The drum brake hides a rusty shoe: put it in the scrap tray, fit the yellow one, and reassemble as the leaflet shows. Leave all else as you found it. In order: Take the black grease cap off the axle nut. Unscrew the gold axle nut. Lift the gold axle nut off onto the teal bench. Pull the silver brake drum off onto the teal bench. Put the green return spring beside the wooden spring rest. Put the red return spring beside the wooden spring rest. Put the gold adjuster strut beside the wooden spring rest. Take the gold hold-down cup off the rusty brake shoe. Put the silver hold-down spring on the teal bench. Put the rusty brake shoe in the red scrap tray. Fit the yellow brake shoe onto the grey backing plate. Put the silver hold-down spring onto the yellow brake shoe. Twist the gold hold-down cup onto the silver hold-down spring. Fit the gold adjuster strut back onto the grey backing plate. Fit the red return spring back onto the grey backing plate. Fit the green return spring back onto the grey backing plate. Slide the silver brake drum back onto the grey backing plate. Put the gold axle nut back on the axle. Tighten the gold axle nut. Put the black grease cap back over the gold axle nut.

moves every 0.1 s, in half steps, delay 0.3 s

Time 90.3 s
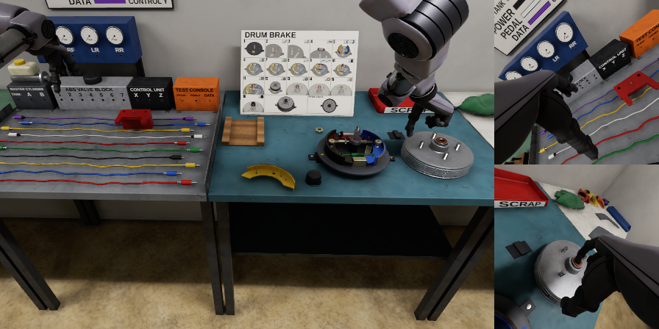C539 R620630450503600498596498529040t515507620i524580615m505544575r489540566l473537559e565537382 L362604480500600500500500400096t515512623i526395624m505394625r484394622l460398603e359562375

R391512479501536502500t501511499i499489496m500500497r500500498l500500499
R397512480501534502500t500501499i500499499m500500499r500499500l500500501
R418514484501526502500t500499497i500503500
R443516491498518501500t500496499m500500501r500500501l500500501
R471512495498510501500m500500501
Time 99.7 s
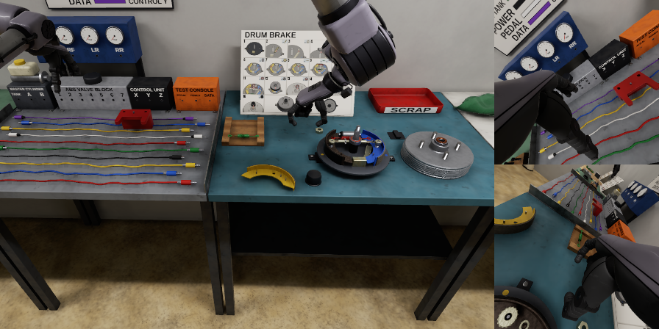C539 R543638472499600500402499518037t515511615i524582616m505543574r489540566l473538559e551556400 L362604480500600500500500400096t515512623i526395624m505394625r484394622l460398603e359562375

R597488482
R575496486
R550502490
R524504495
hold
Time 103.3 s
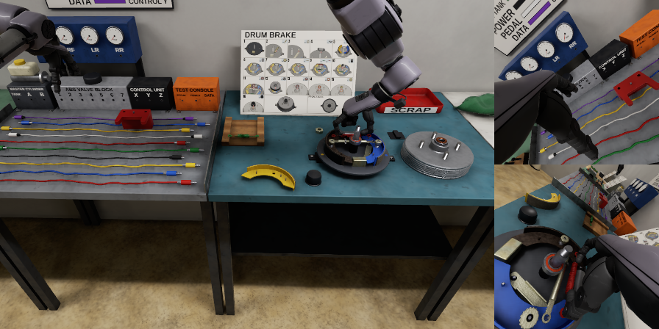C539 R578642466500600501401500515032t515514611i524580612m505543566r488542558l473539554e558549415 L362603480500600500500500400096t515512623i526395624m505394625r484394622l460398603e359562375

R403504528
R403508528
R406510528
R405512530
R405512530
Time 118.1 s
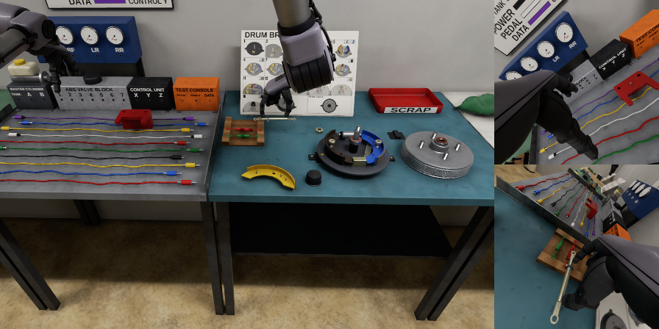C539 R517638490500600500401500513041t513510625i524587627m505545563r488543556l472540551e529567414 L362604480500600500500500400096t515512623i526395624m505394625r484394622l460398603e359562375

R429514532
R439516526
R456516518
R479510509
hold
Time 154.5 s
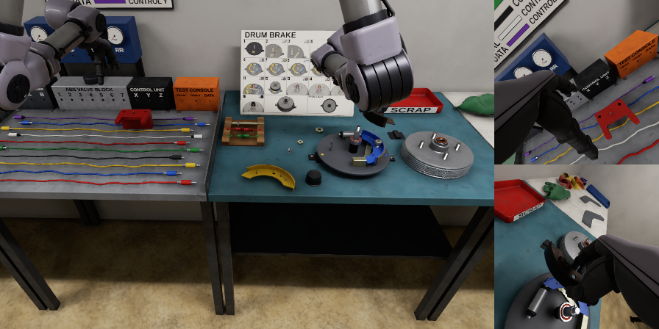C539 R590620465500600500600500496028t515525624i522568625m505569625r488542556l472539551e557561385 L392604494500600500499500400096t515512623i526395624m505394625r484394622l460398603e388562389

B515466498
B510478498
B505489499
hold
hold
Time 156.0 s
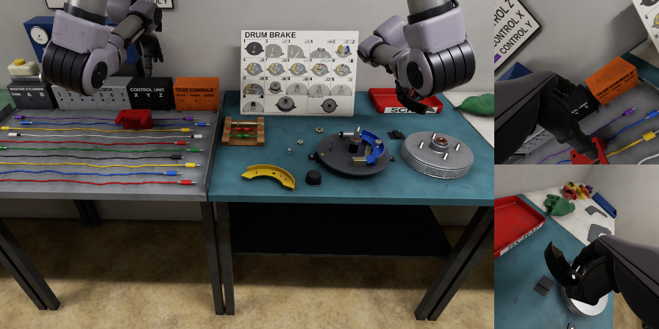C539 R620619480500600500600500501028t515525624i522568625m505569625r488542556l472539551e587561399 L421603507500600500498500400096t515512623i526395624m505394625r484394622l460398603e416562402

R539532598502452499500
R538534597503452500500
R538534597503454500500
R538532597502454499500
R538532597502454499500
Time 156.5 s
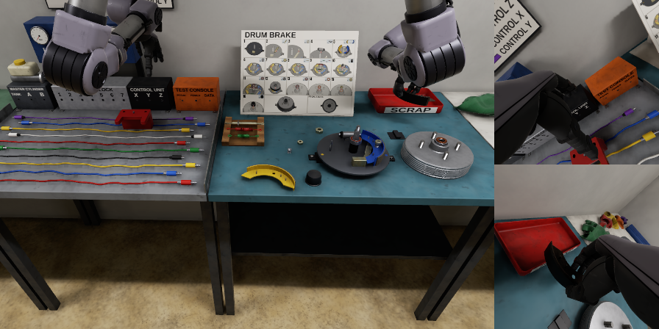C539 R630628507500600499589501546028t515525624i522568625m505569625r488542556l472539551e592564415 L421603507500600500498500400096t515512623i526395624m505394625r484394622l460398603e416562402

R535530589502458499500
R528526569502466499500
R516522548502478499500
R508516524502488499500
hold
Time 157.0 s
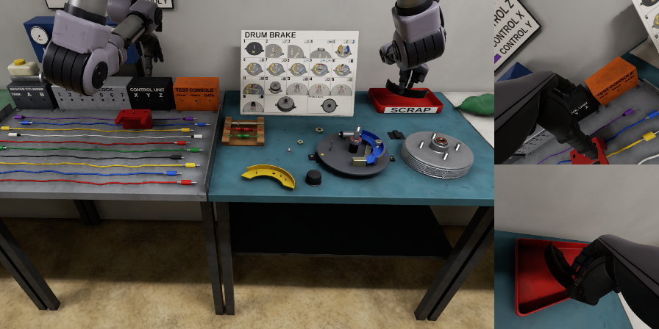C539 R640637532500600499564500577028t515525624i522568625m505569625r488542556l472539551e594564439 L421603507500600500498500400096t515512623i526395624m505394625r484394622l460398603e416562402

hold
hold
hold
hold
hold
R499498498
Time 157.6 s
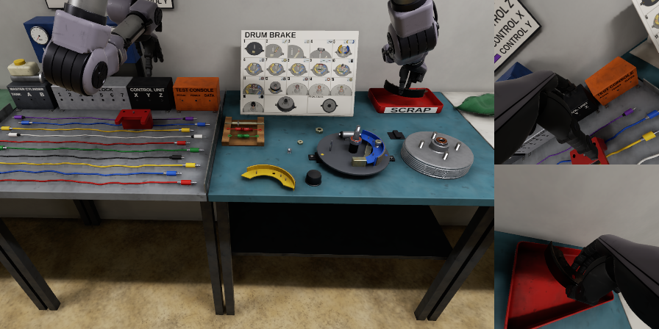C539 R642640536501600500558499582028t515525624i522568625m505569625r488542556l472539551e593563448 L421604507500600500498500400096t515512623i526395624m505394625r484394622l460398603e416562402

hold
R500500500
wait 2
R500520497500500503500
R502542496
R500550497
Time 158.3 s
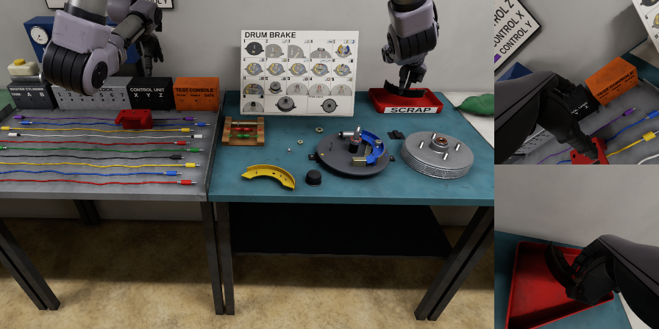C539 R641640536501600500558499582028t515525624i522568625m505569625r488542556l472539551e593563448 L421603507500600500498500400096t515512623i526395624m505394625r484394622l460398603e416562402

R500544497
R499530498
R500516500
R501508502
hold
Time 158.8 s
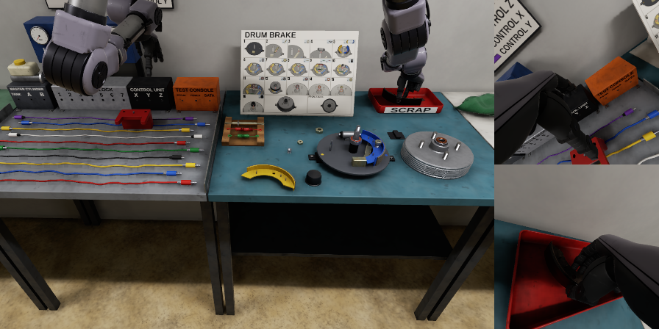C539 R642650535499600500558501582028t515525624i522568625m505569625r488542556l472539551e591562455 L421603507500600500498500400096t515512623i526395624m505394625r484394622l460398603e416562402

hold
hold
Rt502515496i500493498m500491497l500501499
R500498500t501505499i500498499m500497499l500501500
Rt500499500i500501500m500501500l500499500
Rl500499501
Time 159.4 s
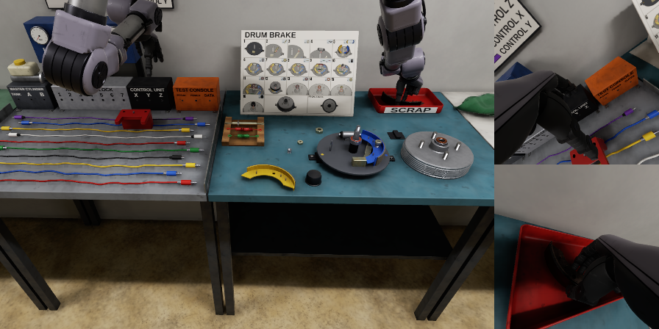C539 R642652535499600500558500582028t515525624i522568625m505569625r488542556l472539551e590562458 L421604507500600500498500400096t515512623i526395624m505394625r484394622l460398603e416562402

Ri500501500m500501500
R501494502t500500499i500501500m500501500
R503472500t500498500i500503500m500503500
R502444499t500494500i501506500m500506500r500499503l500499502
R502420499m500505500r500499505l500499504
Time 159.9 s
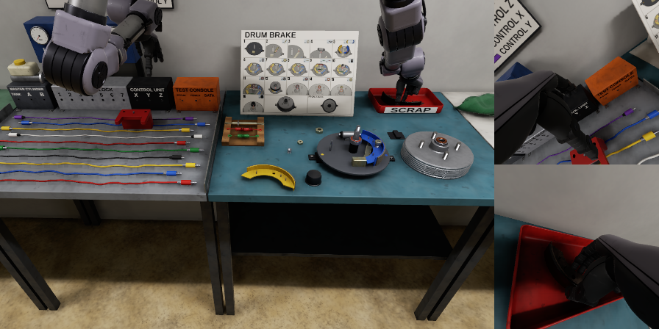C539 R642652535499600500558500582032t515523624i522570625m505570625r488542556l472539552e590562457 L421603507500600500498500400096t515512623i526395624m505394625r484394622l460398603e416562402

R500406500r500498506l500499505
R500398500t500499500r500499505l500499505
R500398500r500499504
R500398500r500500503l500500502
R501396502
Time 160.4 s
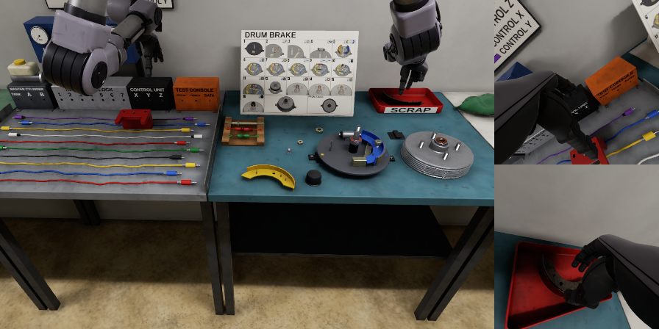C539 R642636536500600500558500582043t515517624i523576625m505576626r489541561l473538556e596563445 L421603507500600500498500400096t515512623i526395624m505394625r484394622l460398603e416562402

R503396500
R501396502
R501402502
R501408502
R502424499
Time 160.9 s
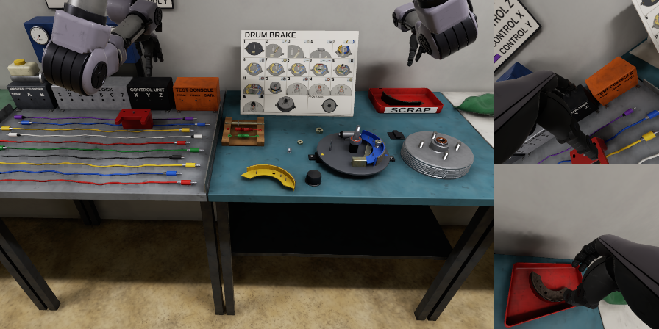C539 R642608535500600500558500582044t515517624i523576625m505576626r489540566l473538559e608556436 L421603507500600500498500400096t515512623i526395624m505394625r484394622l460398603e416562402

R500444500
R500470500
hold
hold
hold
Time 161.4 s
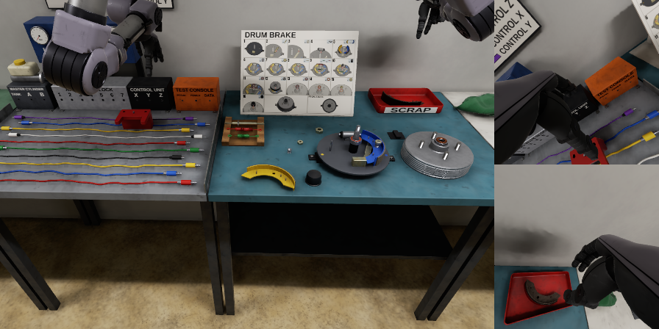C539 R642586535500600500558500582044t515517624i523576625m505576626r489540566l473538559e620546433 L421604507500600500498500400096t515512623i526395624m505394625r484394622l460398603e416562402

B500501500
B500507500
B500517500
B499530500
B499542499
B500552499
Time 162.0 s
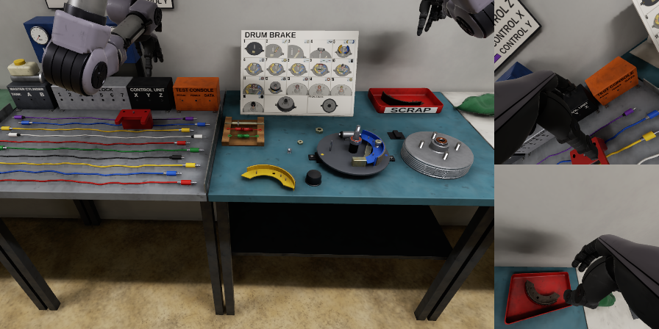C539 R641585535499600500558500582044t515517624i523576625m505576626r489540566l473538559e620545433 L421604507500600500498500400096t515512623i526395624m505394625r484394622l460398603e415562402

R496502501 B500559499
B499563499
B499565499
B499566499
B500563499
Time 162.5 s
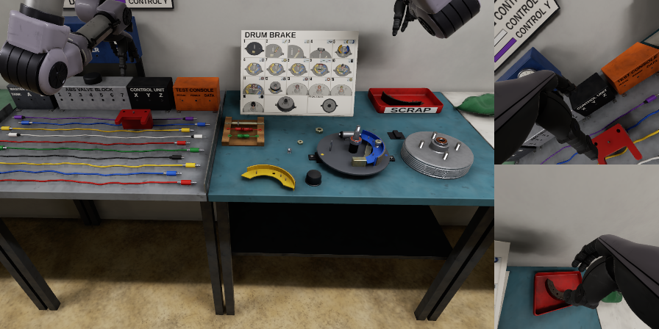C539 R618585536499600500558500582044t515517624i523576625m505576626r489540566l473538559e597545433 L398604507500600500498500400096t515512623i526395624m505394625r484394622l460398603e392562402

B500557499
B500548499
B499538499
B499528500
B500515500
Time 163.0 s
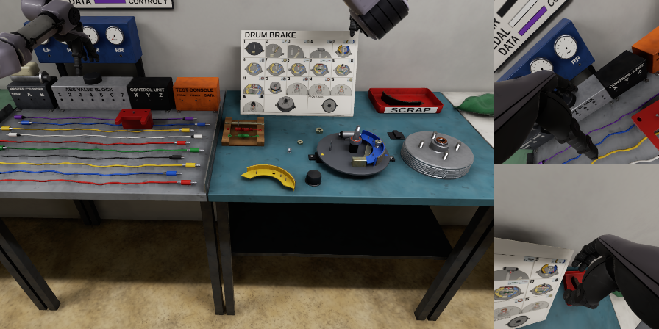C539 R584586536499600500558500581044t515517624i523576625m505576626r489540566l473538559e563545433 L363603508500600500497500400096t515512623i526395624m505394625r484394622l460398603e358562403

hold
hold
hold
hold
hold
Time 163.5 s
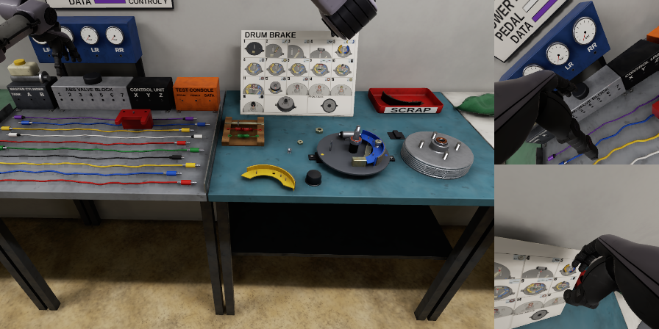C539 R572585535499600500558500581044t515517624i523576625m505576626r489540566l473538559e550545433 L351603508500600500497500400096t515512623i526395624m505394625r484394622l460398603e345562403

hold
R496496491500480500500
R490494480500458500500
R485498466500434500500
R478506461500420500500
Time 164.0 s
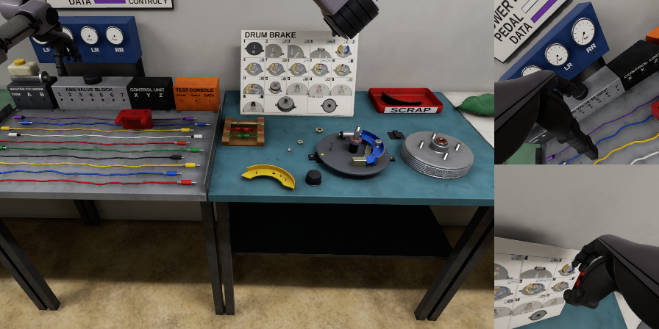C539 R573585535499600500558500581044t515517624i523576625m505576626r489540566l473538559e551545433 L351604508500600500497500400096t515512623i526395624m505394625r484394622l460398603e345562403

R474512459501414502500
R475518461500416503500
R481518465500422503500
R484516469500432500500
R483514470500436500500
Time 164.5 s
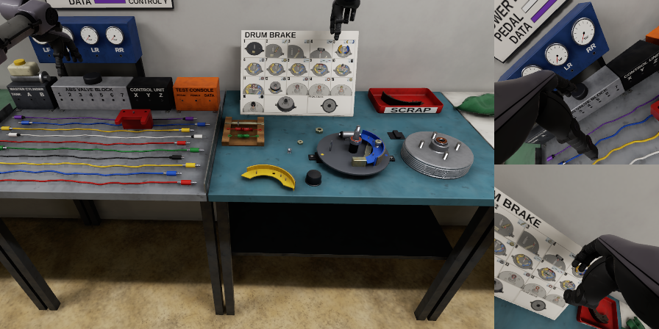C539 R568586527500600500504500600044t515517624i523576625m505576626r489540566l473538559e568515424 L351604508500600500497500400096t515512623i526395624m505394625r484394622l460398603e345562403

R478518464498428501500
R471524455500416503500
R462530441500412503500
R460536430498418501500
R455542421500420500500
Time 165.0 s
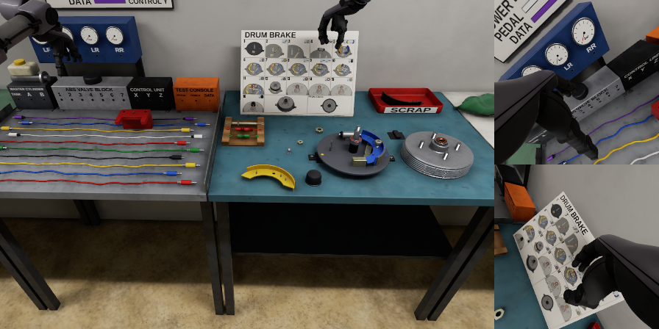C539 R563591518501600499442501581044t515517624i523576625m505576626r489540566l473538559e571506428 L351604508500600500497500400096t515512623i526395624m505394625r484394622l460398603e345562403

R452546416498422501500
R452546413497422500500
R452546413497420500500
R454546412498422501500
R452548413498422501500
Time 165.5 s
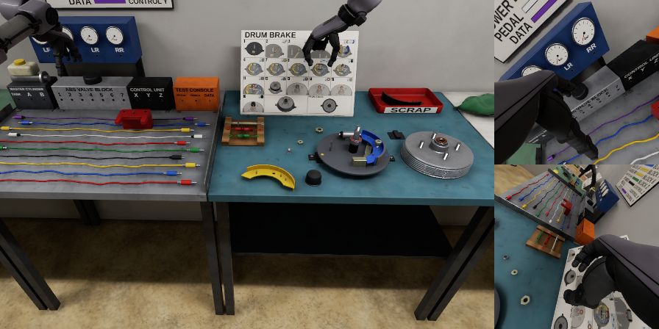C539 R553601500500600500402500519044t515517624i523576625m505576626r489540566l473538559e566520426 L351604508500600500497500400096t515512623i526395624m505394625r484394622l460398603e345562403

R451548412499426498500
R452546416499436498500
R453546415499450498500
R452546413499464498500
R454546412499472498500
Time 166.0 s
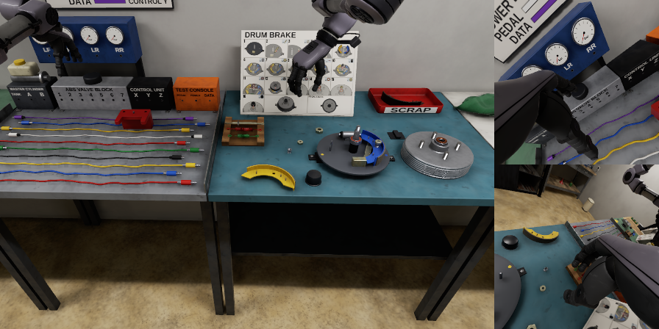C539 R540613477500600501413500450044t515517624i523576625m505576626r489540566l473538559e557535418 L351603508500600500497500400096t515512623i526395624m505394625r484394622l460398603e345562403

R452546413500474500500
R453546415498474501500
R452544416499474498500
R454544419499474498500
R455542421499476498500
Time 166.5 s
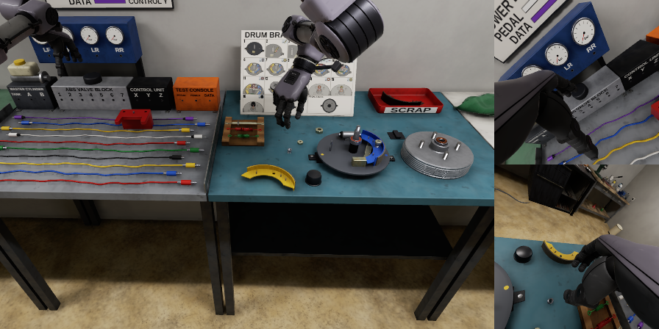C539 R528626454500600501436501423044t515517624i523576625m505576626r489540566l473538559e541547401 L351603508500600500497500400096t515512623i526395624m505394625r484394622l460398603e345562403

R464538437499480498500
R476530458500486500500
R490518480
R498506494
hold
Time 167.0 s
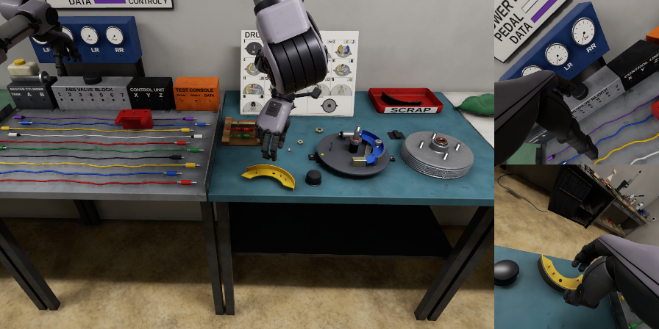C539 R516637433500600500454500411044t515517624i523576625m505576626r489540566l473538559e516555386 L351603508500600500497500400096t515512623i526395624m505394625r484394622l460398603e345562403

hold
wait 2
R501500502
R503500500
R503500500
hold
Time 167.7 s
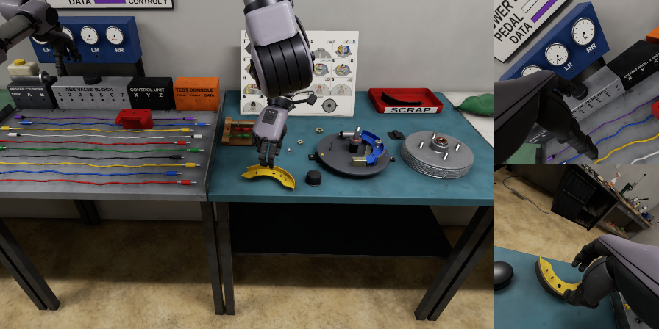C539 R515639431500600500457500410044t515517624i523576625m505576626r489540566l473538559e512555385 L351604508500600500497500400096t515512623i526395624m505394625r484394622l460398603e345562403

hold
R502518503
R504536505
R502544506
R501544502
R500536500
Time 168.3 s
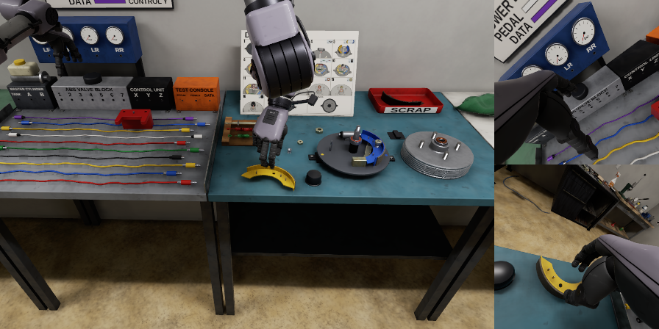C539 R515641431500600500457500410044t515517624i523576625m505576626r489540566l473538559e512556386 L351604508500600500497500400096t515512623i526395624m505394625r484394622l460398603e345562403

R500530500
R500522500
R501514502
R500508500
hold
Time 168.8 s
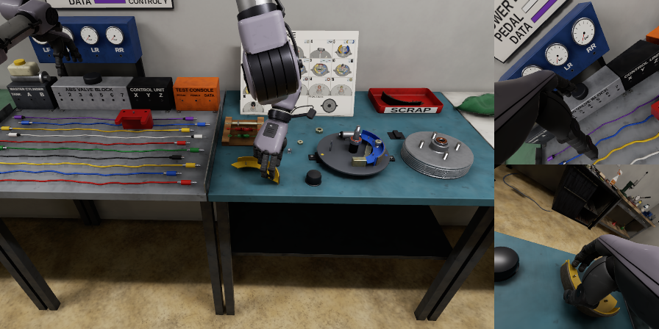C539 R515651432500600500457500410044t515517624i523576625m505576626r489540566l473538559e508560391 L351603508500600500497500400096t515512623i526395624m505394625r484394622l460398603e345562403

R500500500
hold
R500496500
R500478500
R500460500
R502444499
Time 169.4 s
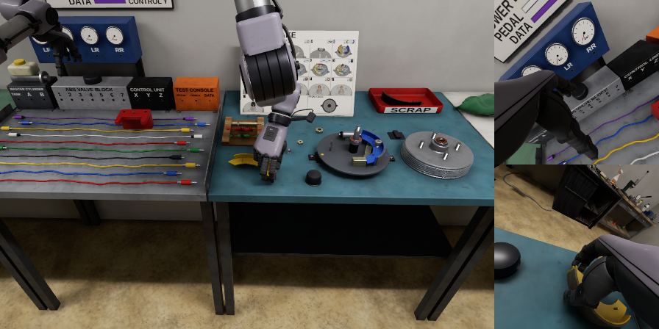C539 R516653432500600500457500410044t515517624i523576625m505576626r489540566l473538559e507561392 L351603508500600500497500400096t515512623i526395624m505394625r484394622l460398603e345562403

R502440499
R500456500
R498480501
R500492500
R500498500
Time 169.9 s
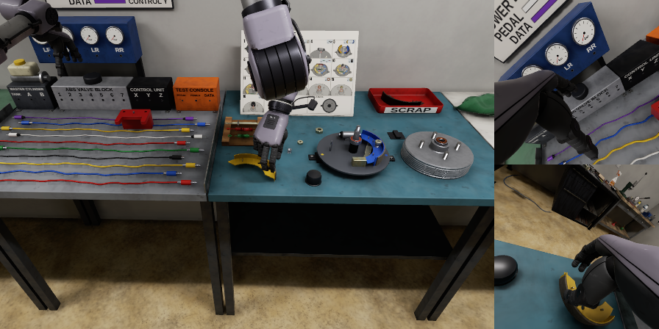C539 R516644432500600500457500410044t515517624i523576625m505576626r489540566l473538559e512557387 L351603509500600500497500400096t515512623i526395624m505394625r484394622l460398603e345562403

hold
hold
R500480500
R498462504
R483480520500508500500
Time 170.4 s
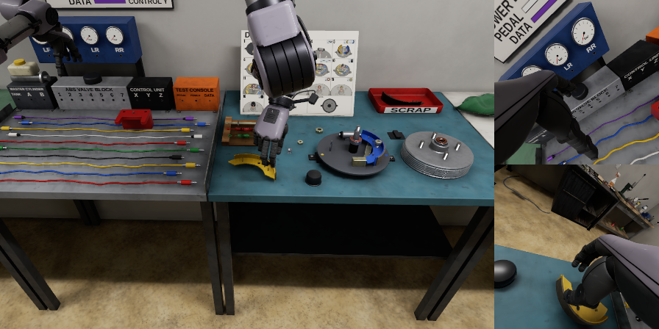C539 R516639432500600500457500410044t515517624i523576625m505576626r489540566l473538559e513555386 L351603508500600500497500400096t515512623i526395624m505394625r484394622l460398603e345562403

R466512538500516500500
R456530551500520500500
R459534549500518500500
R469530536500514500500
R480524520500508500500
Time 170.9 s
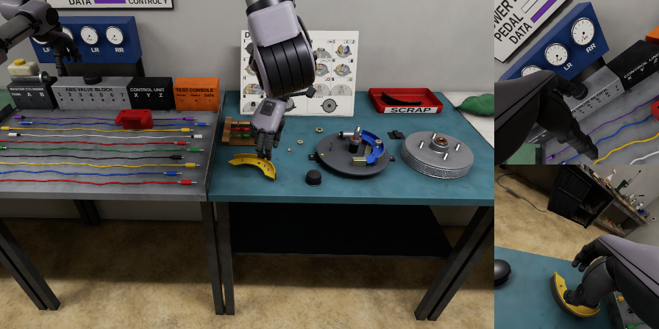C539 R512636436500600500452500413044t515517624i523576625m505576626r489540566l473538559e512557387 L351604508500600500497500400096t515512623i526395624m505394625r484394622l460398603e345562403

R492514509
R498506504500502500500
R501500502
hold
R500502500
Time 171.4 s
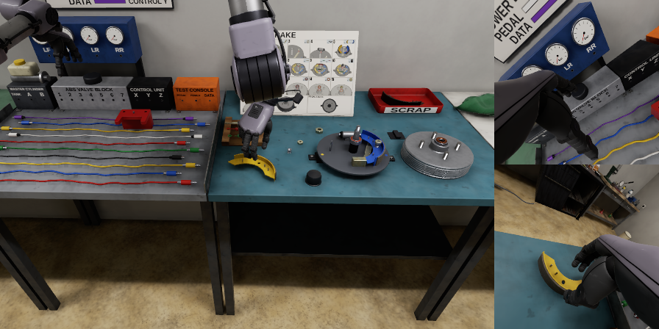C539 R505643444500600500443500418044t515517624i523576625m505576626r489540566l473538559e503564395 L351603509500600500497500400096t515512623i526395624m505394625r484394622l460398603e345562403

R503518498
R505534496
R503538498
R502534499
R500524500
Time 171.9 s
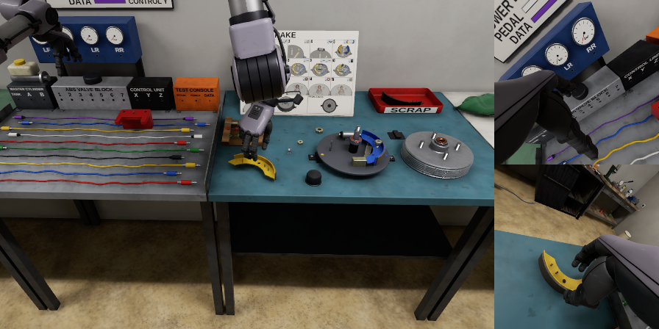C539 R505645444500600500442500418044t515517624i523576625m505576626r489540566l473538559e503564396 L351604508500600500497500400096t515512623i526395624m505394625r484394622l460398603e345562403

R500516500
hold
R500502500
hold
hold
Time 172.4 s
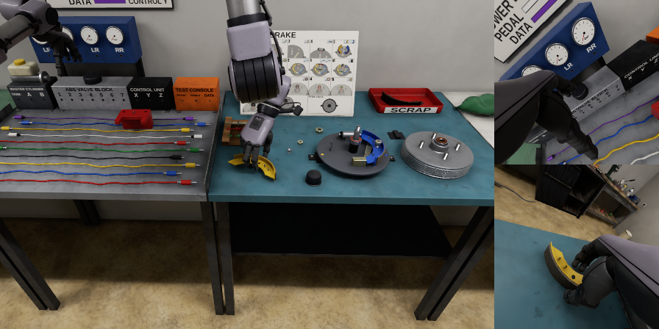C539 R506652444500600500442500418044t515517624i523576625m505576626r489540566l473538559e501566399 L351603508500600500497500400096t515512623i526395624m505394625r484394622l460398603e345562403

Rt500503500i500497500m500496500
Rt500507500i499493500m500493500
Rt500510500i499490500m500490500
Rt500511500i499490500m500489500
Rt500503500i500498500m500500499
Rt501506498i500498499m500497498
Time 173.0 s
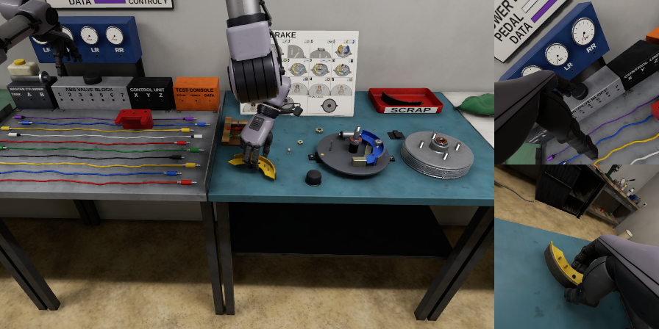C539 R506653444500600500442500418035t515521624i523571625m505571626r489540566l473538559e501566399 L351603508500600500497500400096t515512623i526395624m505394625r484394622l460398603e345562403

Rt502515496i500494498m500493497r500500497l500500498
Rt502521494i499490497m500489496
Rr500500497l500500497
Rt502521494i499489497m500489496r500500497
Rl500500498
Rr500500497l500500498
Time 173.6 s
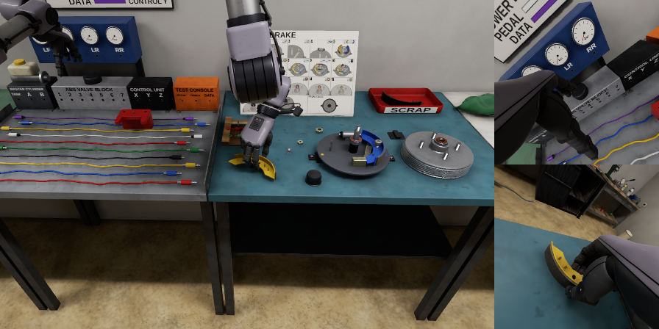C539 R506653444500600500442500418028t515525624i522568625m505568625r489540563l473538558e501566399 L351604508500600500497500400096t515512623i526395624m505394625r484394622l460398603e345562403

hold
R500484500r500501497l500501498
R500456500
R506444505500516500500r500501498l500501498
R517450512502544499500
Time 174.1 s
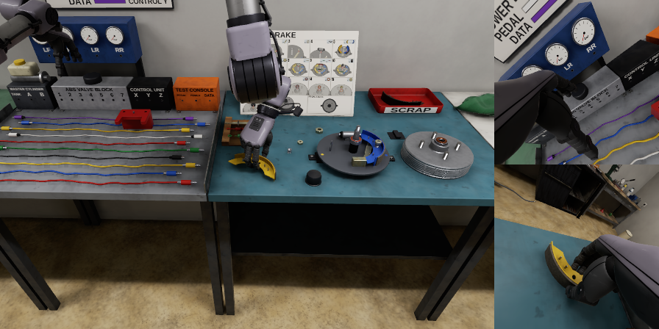C539 R506653444500600500442500418028t514525624i522568625m505568625r489540559l473538554e501566399 L351603508500600500497500400096t515512623i526395624m505394625r484394622l460398603e345562403

R526464521500570500500
R528478524500584503500r500501499l500501499
R529484528500590503500
R531488527501592502500
R532490526501594502500
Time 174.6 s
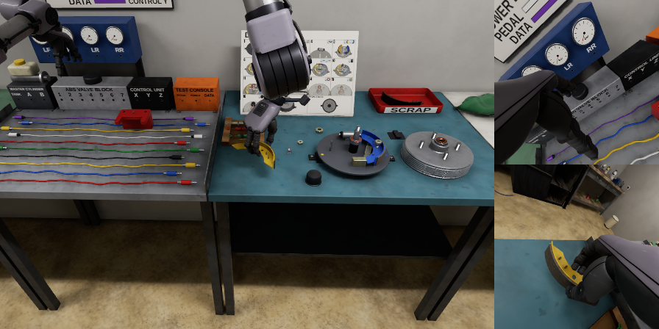C539 R508642446501600500422501438028t514525624i522568625m505568625r488542557l473539552e516559393 L351604508500600500497500400096t515512623i526395624m505394625r484394622l460398603e345562403

R532492526501594502500
R532492529503592500500
R532492529503594500500
R532492526503592500500
R533494527503594500500
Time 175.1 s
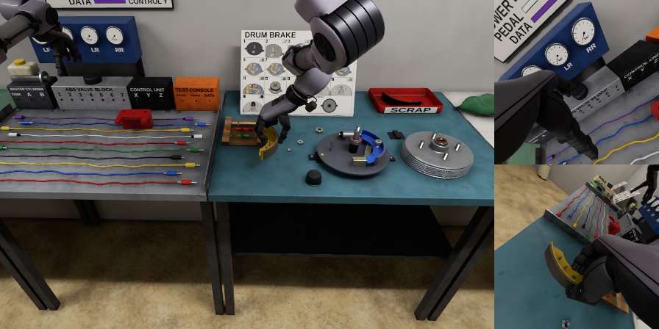C539 R516639453500600499401501515028t514525624i522568625m505568625r488542556l472540551e540541390 L351604508500600500497500400096t515512623i526395624m505394625r484394622l460398603e345562403

R531494527502588499500
R527494525502584499500
R525492523502580499500
R524492522502578499500
R523494523503574498500
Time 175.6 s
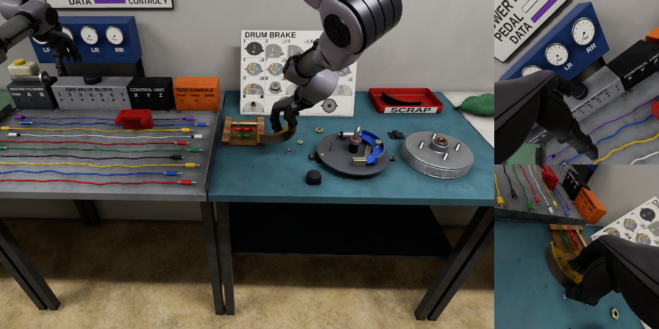C539 R524637460500600499446501584028t514525624i522568625m505568625r488542556l472540551e539534381 L351604508500600500497500400096t515512623i526395624m505394625r484394622l460398603e345562403

R524494525503576498500
R524494525502580499500
R528494527502586499500
R530494530502590499500
R532494529500592497500
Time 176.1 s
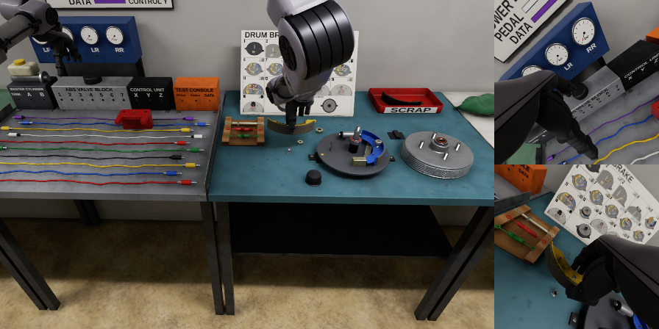C539 R531635466499600499513501599028t514525624i522568625m505568625r488542556l472540551e522542375 L351603508500600500497500400096t515512623i526395624m505394625r484394622l460398603e345562403

R532492529500594497500
R529492528500592497500
R531492527499590498500
R527494525500578500500
R520494520500562500500
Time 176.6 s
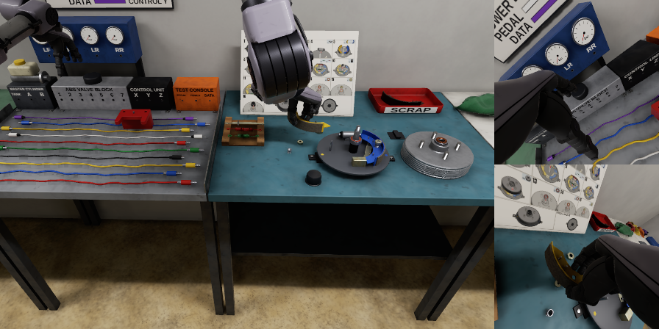C539 R538634473499600500581500559028t514525624i522568625m505568625r488542556l472540551e510555383 L351603508500600500497500400096t515512623i526395624m505394625r484394622l460398603e345562403

R514496512499540498500
R506498505499518498500
R501500502
hold
hold
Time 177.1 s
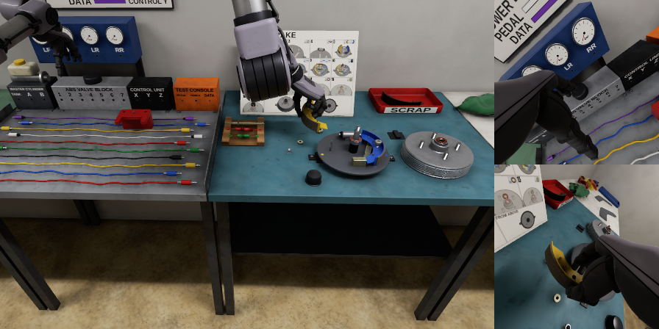C539 R544632479500600501600500500028t514525624i522568625m505568625r488542556l472540551e506565399 L351603509500600500497500400096t515512623i526395624m505394625r484394622l460398603e345562403

B496497500
B486491501
B473483501
B462476501
B457473501
